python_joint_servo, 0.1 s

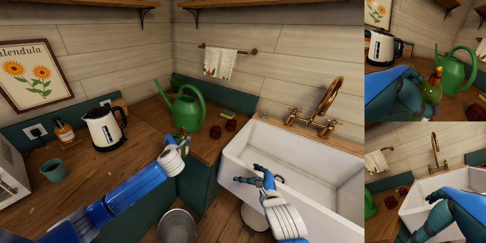R joints -13 17 -10 134 -10 -57 96, 513 -216 968, 69 49 -53, 58 -82 0, 96, tips 15 -12 123, 21 106 124, 4 106 125. L joints 28 24 -39 110 -18 -76 129, 643 61 1006, 71 -49 -50, -57 -82 0, 52, tips 13 -10 125, 20 -76 125, 3 -78 125. Torso joints 666. Base. Head 6 36. Camera 142 9 1473, 81 8 -58, 10 -99 0
right.servo_j([-0.225, 0.303, -0.178, 2.338, -0.170, -1.001, 1.667])
right.gripper.move(0.096)
right.move_thumb(0.015, -0.012, 0.123)
right.move_index(0.021, 0.106, 0.124)
right.move_middle(0.004, 0.106, 0.125)
left.servo_j([0.495, 0.414, -0.685, 1.921, -0.310, -1.329, 2.250])
left.gripper.move(0.052)
left.move_thumb(0.013, -0.010, 0.125)
left.move_index(0.020, -0.076, 0.125)
left.move_middle(0.003, -0.078, 0.125)
torso.move(0.666)
base.move(0.000, 0.000, 0.000)
head.move(0.101, 0.620)

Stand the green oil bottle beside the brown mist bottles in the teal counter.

right.servo_j([-0.226, 0.303, -0.177, 2.341, -0.171, -1.003, 1.667])
left.servo_j([0.374, 0.512, -0.668, 2.104, -0.308, -1.356, 2.245])
left.gripper.move(0.037)
left.move_thumb(0.018, -0.051, 0.115)
left.move_index(0.020, -0.049, 0.117)
left.move_middle(0.004, -0.064, 0.121)
